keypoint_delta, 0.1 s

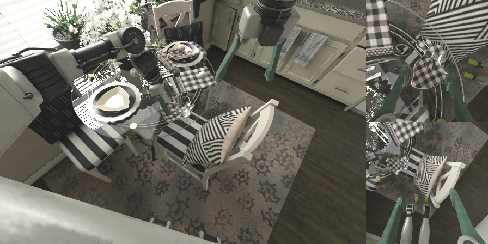R 171 304 341, 0 100 0, 100 0 1, 124. L -68 607 483, 29 96 -1, -3 0 -100, 101. Camera 673, 0 85 53, 100 0 0

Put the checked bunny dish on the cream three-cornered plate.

R500500500 L505500499500500500500500500
